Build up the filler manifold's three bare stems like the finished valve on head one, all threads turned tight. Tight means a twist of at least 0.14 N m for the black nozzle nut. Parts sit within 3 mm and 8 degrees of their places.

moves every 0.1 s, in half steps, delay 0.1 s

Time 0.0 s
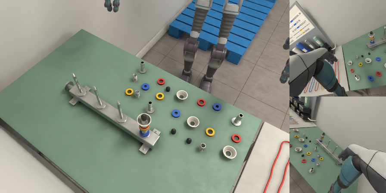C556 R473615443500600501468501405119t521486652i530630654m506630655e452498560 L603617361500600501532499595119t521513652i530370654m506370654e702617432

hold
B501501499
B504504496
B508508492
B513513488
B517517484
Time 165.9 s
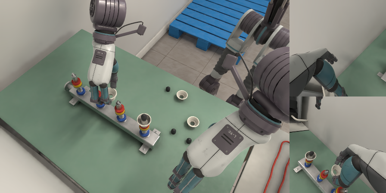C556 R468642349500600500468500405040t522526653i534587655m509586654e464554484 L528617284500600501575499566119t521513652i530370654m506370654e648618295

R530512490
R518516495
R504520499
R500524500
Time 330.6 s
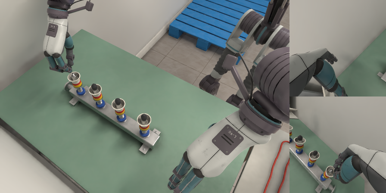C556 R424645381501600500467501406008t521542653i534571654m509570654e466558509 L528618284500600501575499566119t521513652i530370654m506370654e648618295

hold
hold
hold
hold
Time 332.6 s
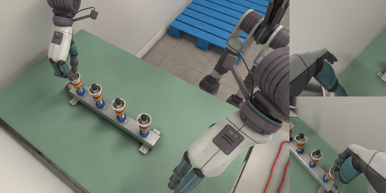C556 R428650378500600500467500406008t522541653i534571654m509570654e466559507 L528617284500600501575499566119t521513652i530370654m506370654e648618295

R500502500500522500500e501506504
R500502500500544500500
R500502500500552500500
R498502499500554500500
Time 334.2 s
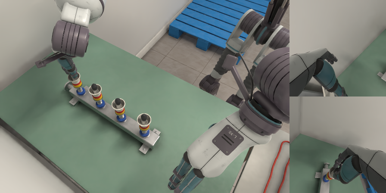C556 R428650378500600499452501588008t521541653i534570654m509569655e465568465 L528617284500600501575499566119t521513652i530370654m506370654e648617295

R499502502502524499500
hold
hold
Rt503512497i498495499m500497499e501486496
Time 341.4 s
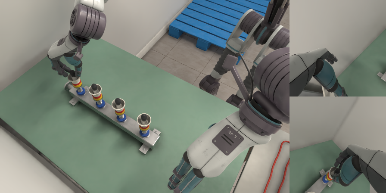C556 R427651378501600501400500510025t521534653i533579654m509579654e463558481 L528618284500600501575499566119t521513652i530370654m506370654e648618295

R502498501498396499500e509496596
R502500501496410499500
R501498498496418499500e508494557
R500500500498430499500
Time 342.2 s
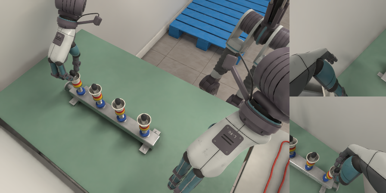C556 R428651379500600502448501415023t522536653i533580654m509579654e466556505 L528617284500600501575499566119t521513652i530370654m506370654e648618295

R499500498498450499500
R499498498499450498500e499548502
R501502498499450498500e499566502
R500502500499450498500e499570496
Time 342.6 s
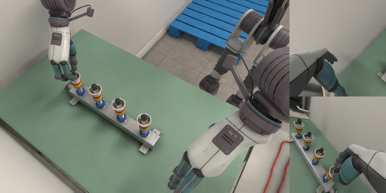C556 R428650378499600501487501401023t522536653i533580654m509579654e466561505 L528617284500600501575499566119t521513652i530370654m506370654e648617296

R502502501500442500500e499576481
R501498498500432500500e501580463
R501500498501424498500t500502500i500499500m500499500e500580442
R502506501502412499500t500505500i500495500m500496500e499574412
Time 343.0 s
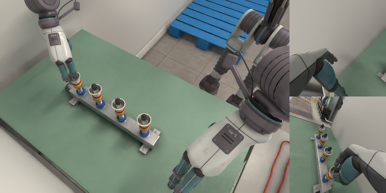C556 R428650378499600500526500403023t522536653i533580654m509579654e466577502 L528617284500600500575500566119t521513652i530370654m506370654e648617295

R501504498502406501500
R499498496501436498500t500505500i500495500m500496500
R501498498502476499500t499500500i500495500m500495500
Ri500495500
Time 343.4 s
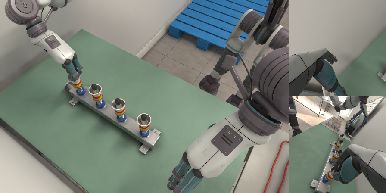C556 R428651378500600499576499435014t522540654i533574655m509575654e465587485 L527618283500600501575499566119t521513652i530370654m506370654e648617295

R502498501i500495500m500495500
Rt500503499i500499500m500500499
Rt501509498i500498499m500498499
R498500499502522501500t502514496i499496498m500496498
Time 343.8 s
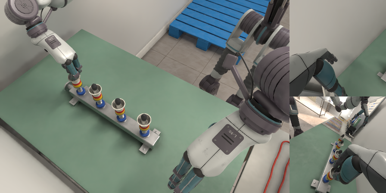C556 R428650378500600499576500435012t521539654i534571655m509571655e465587484 L528617284500600501575499566119t521513652i530370654m506370654e648618295

R498500499502562501500t502516495i499494497m499494497
R500498500499586502500t501511497i499496498m500497499e505484595
R500496500498586501500i499495498e503454590
R500496500496582501500t501512497i498493498m500497499e500426573
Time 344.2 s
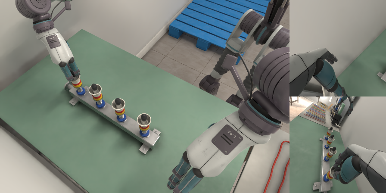C556 R428651378499600502546502411009t521542653i534571654m509570653e466586495 L528618284500600501575499566119t521513652i530370654m506370654e648618295

R501498498496572501500t502514497m499495498e502432557
R500498500496562501500t502514496
R498498499498558499500m500496498
R498498499500556500500e502468515
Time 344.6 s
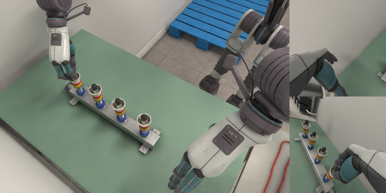C556 R428651378500600501489501401008t521542653i534571655m508570654e466573507 L528617284500600501575499566119t521513652i530370654m506370654e648618295

R498498499499554502500e500466506
R498498499499554502500
R498498499500556500500
R498498499500560500500
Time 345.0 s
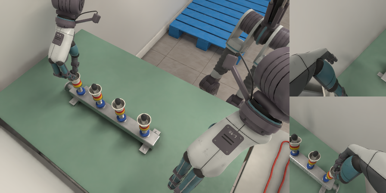C556 R428651379500600501450501413009t521542653i534571655m509570654e466567509 L528617284500600501575499566119t521513652i530370654m506370654e648617295

R496498499499566502500e495500480
R496498499499572502500
R496498499500582500500
R496498499502594501500e488506426
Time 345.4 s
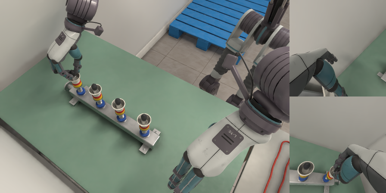C556 R428651379501600500415500448009t521541653i534571655m509570654e466568506 L528617284500600501575499566119t521513652i530370654m506370654e648617295

R496498499502602501500
R498498499502606501500e492510398
R498498499504606501500
R498498501504606499500e501516390
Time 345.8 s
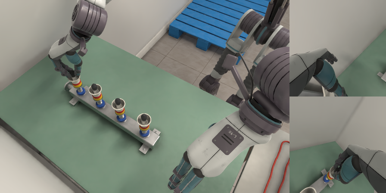C556 R428651378501600498402501520009t520541653i533570654m509570653e464571489 L528617284500600501575499566119t521513652i530370654m506370654e648617295

R499500502504606499500t502508498i499497499m500499499
R499500502504604499500t501500500i500501500m500499500e508504396
R500500500504580499500m500501500e508478417
R500498500504540499500t501500500i500501500e505472454
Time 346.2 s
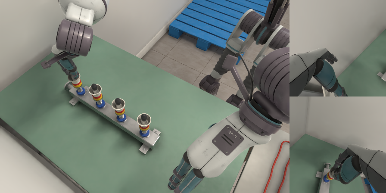C556 R428651378500600498442501582011t520539654i533571654m509570654e465574468 L528618284500600501575499566119t521513652i530370654m506370654e648617295

R499498502502488499500t501500500i500502500m500501500
R499500502503436497500m500501499e493472546
R499500502502406499500t500496499i500506500m500505499
R499500502500398500500t500496499i500507500m500508500
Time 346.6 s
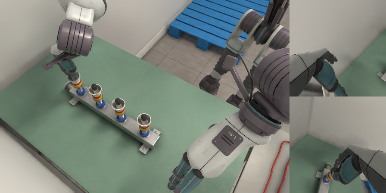C556 R427651378500600500426500568015t521537654i533573654m509572653e464568467 L528618284500600501575499566119t521513652i530370654m506370654e648618295

R501502502501396498500t501496499m500507501
R501500502501394498500t501500500m500503501
R500498500498396499500t501502500e506490606
R501500502498396499500
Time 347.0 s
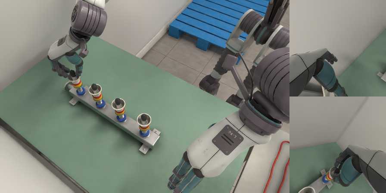C556 R427651378500600502400500497025t521534653i533579654m509580654e463565487 L528618284500600501575499566119t521513652i530370654m506370654e648618295

R501500502499402498500e511492584
R501504502499416498500
R498500501497426497500
R498500499497432497500e506492531
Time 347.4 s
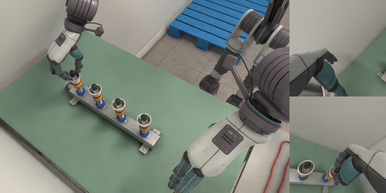C556 R428651378499600502424501435023t522536653i533579654m509579654e465563503 L528618284500600501575499566119t521513652i530370654m506370654e648618296

R499502502499440498500
R499500502498446499500
R498498499499448498500
R498500499499446498500
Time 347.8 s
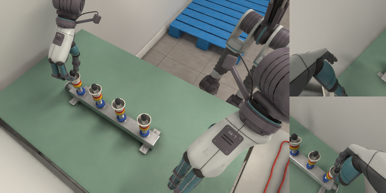C556 R428651378499600501459500409023t522536653i533579654m509579654e466562508 L528617284500600501575499566119t521513652i530370654m506370654e648618295

R498500499499446498500
R500502500499448498500e500546492
R501500498501446498500e500564485
R500502500501438498500e500578471
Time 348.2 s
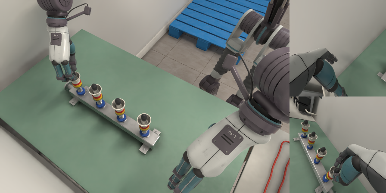C556 R428650378499600500493500400023t522536653i533579654m509579654e466568507 L528617284500600501575499566119t521513652i530370654m506370654e648618295

R501504498501428498500e501588452
R501500498501420498500t500501500i500498500m500498500e502576430
R502504499502408499500t500504500i500496500m500496500
R503502497502412499500i500496500m500496500
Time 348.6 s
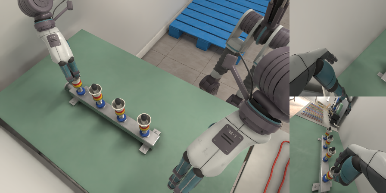C556 R428650378499600499551500414021t522537653i533578654m509578654e466585497 L528617284500600501575499566119t521513652i530370654m506370654e648617295

R503500497502448499500i500496500m500496500
Rt499498500i500496500m500496500
R501498502502498499500i500496500m500496500
Ri500495500m500495500
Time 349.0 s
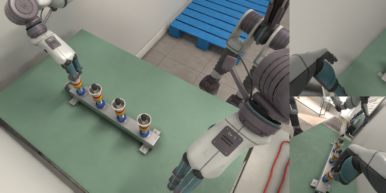C556 R428651378499600499576500435015t522538653i533573655m509573654e466587484 L528618283500600501575499566119t521513652i530370654m506370654e648617296

Ri500495500m500495500
R499502498502510501500i500497500m500501500
R498502499502546501500t501505499i500498499m500498499
R497502503500580500500t501511498i499497498m500497498e504492593
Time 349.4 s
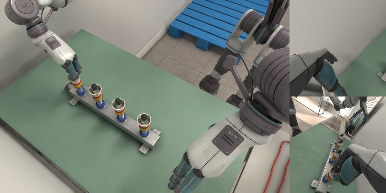C556 R428651377500600501571501430013t521537653i534570655m509570654e466587484 L528618283500600501575499566119t521513652i530370654m506370654e648617296

R498498506498588501500t502515496i499495497m499494497e502466599
R499496502498584501500t502512497i498493497e501436584
R500498500498578501500t502511497i498491497m499494497e500428563
R500496500496568501500m500494498
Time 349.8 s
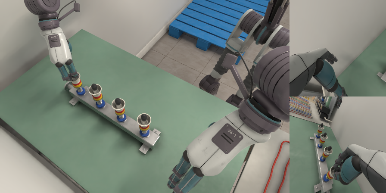C556 R428651378500600502517502401009t521541652i534571654m508569653e466580501 L528617284500600501575499566119t521513652i530370654m506370654e648618295

R500496500496560501500e504464535
R499498502498558501500m500496498
R499498502499556502500e501466511
R500498500500556500500
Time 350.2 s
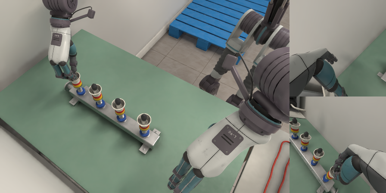C556 R428651378500600501476501403008t521540652i534571654m509568654e466571509 L528617284500600501575499566119t521513652i530370654m506370654e648617295

R500498500500556500500
R500498500499556502500e498496493
R500498500499562502500
R500498500499570502500
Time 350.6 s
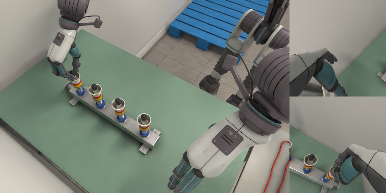C556 R428651378500600501435501424008t521540652i534571654m509568653e466568509 L528618284500600501575499566119t521513652i530370654m506370654e648617296

R498498499500578500500e491506458
R498498499500590500500
R499498498502600501500e489506416
R501498498502604501500
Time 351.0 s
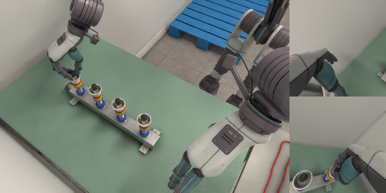C556 R428651379501600499403501476008t521540653i534570654m509567653e465570500 L528617284500600501575499566119t521513652i530370654m506370654e648618295

R501498498502604501500e494512394
R500498500504604501500
R500498500504606499500t502508498i499495498m500498499e505520391
R501498498502606499500t501502500i500499500m500499500e510510395
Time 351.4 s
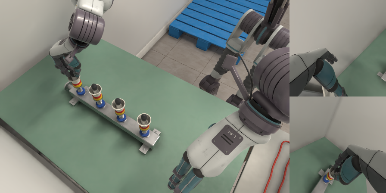C556 R428651379500600499414501550009t520539653i534569654m509567653e464573480 L528618284501600501575499566119t521513652i530370654m506370654e648618295

R501498498502592499500t501500500i500501500m500501500e509484405
R501500498504552499500t501500500e505472439
R501498498502502499500t501500500i500502500m500501500
R498498499502450499500t501499500m500501500e495472532
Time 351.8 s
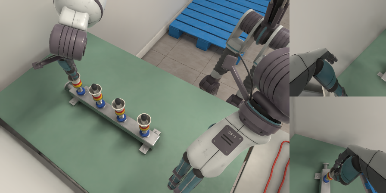C556 R428651379499600499450500587012t519538653i534570654m509569654e465572463 L528618284500600501575499566119t521513652i530370654m506370654e648618295

R498498499501412498500t501496500i500504500m500503500
R498500501501398498500t500495499i500504500m500504499
R499502502500396500500t500497500m500504499
R500500500498396499500t501500500i500504500m500505500
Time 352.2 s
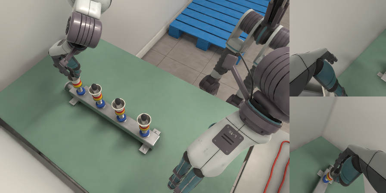C556 R427651379500600501409500540020t520534653i534575654m509573653e464567475 L528617284500600501575499566119t521513652i530370654m506370654e648617296

R502500501498396499500t501502500i500504500m500505501e505490606
R502502501499396498500t501503500
R502500501499400498500m500502501e510492588
R499502502498412499500
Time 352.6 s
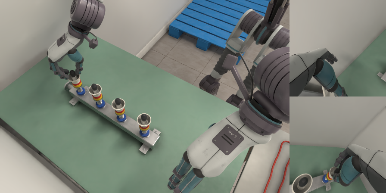C556 R428651378500600502406501465023t521536653i534579654m509578654e464565496 L528617284500600501575499566119t521513652i530370654m506370654e648617296

R499500502496422499500e508494550
R498498499497430497500
R500500500497438497500
R500502500499444498500m500501500
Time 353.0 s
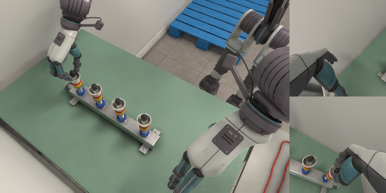C556 R428651378499600502440501420022t521536653i534579654m509579654e466563506 L528617284500600501575499566119t521513652i530370654m506370654e648618295

R498500501499448498500
R498500499499448498500e499504496
R498502499499448498500
R499498498499448498500e498542491
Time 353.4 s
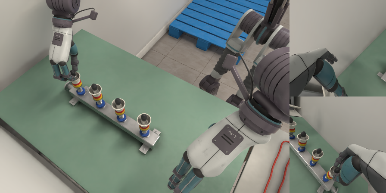C556 R428651378499600501471501404023t521536653i534579654m509580654e466564507 L528617284500600501575499566119t521513652i530370654m506370654e648618295

R501500498499448498500e501564490
R500502500501442498500e500576477
R500500500501430498500e502582459
R502506501501422498500i500499500m500499500e500584435
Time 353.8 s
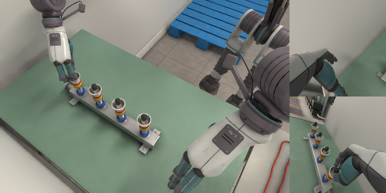C556 R428650378499600500518500402023t521536653i534579654m509580654e466575505 L528617284500600501575499566119t521513652i530370654m506370654e648617295

R501504498502412499500t500504500i500496500m500495500
R501502498502406499500
R503500497502436499500i500496500m500495500
R503500497502476499500t500503500i500495500m500495500
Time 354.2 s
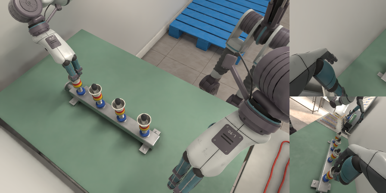C556 R428651378499600499568500427017t521539653i534576654m509576654e466587488 L528617284500600501575499566119t521513652i530370654m506370654e648617295

Rt500499500m500495500
Ri500495500m500495500
R500500500502504501500i500495500m500495500
R500500500502536501500i500497500m501500500
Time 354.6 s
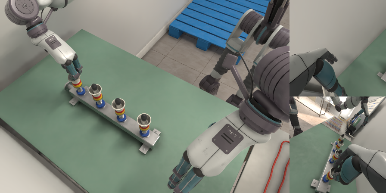C556 R428651378500600499576500435013t521538653i534571655m509571655e466587484 L528617284500600501575499566119t521513652i530370654m506370654e648617295

R499500502500576500500t501506499i499498499m500498499
R498498506498590499500t501512497i498497498m500497497e504476599
R499496504498586501500t502516496i498495498m499494497e501440584
R499496502498578501500e499424566
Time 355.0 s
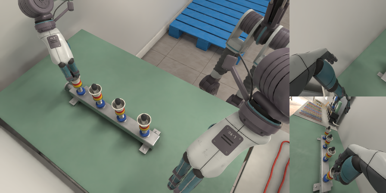C556 R428651378500600501541501409010t520539653i534570655m509569654e466585497 L528618284500600501575499566119t521513652i530370654m506370654e648618295

R500498500496570501500t502512497i499492497
R500496500496562501500e504462537
R499496502498558501500
R499498502498558499500i498494498e502466513
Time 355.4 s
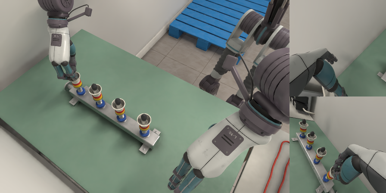C556 R428651378500600501484501401008t520541653i534570654m509569654e466574508 L528617284500600501575499566119t521513652i530370654m506370654e648618295

R500498500500558500500
R500496500499556502500
R500498500499558502500
R500496500499564502500e496498486
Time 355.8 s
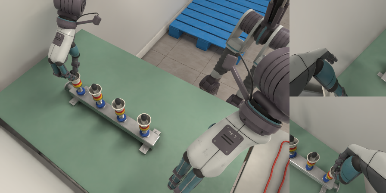C556 R428651378500600501445501417008t521541653i534571655m508569654e466569509 L528618284500600501575499566119t521513652i530370654m506370654e648617296

R498498499499572502500
R498498499500580500500
R500496500500592500500e489506436
R500498500502600501500
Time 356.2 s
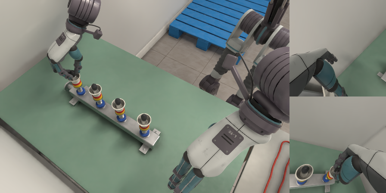C556 R428651379501600500409501458008t521541653i534571655m508568654e465570504 L528617284500600501575499566119t521513652i530370654m506370654e648618295

R500498500502604501500e491508402
R500498500502604501500
R500498500504604501500e499516391
R500498500504606499500t501508498i499495498m500497499
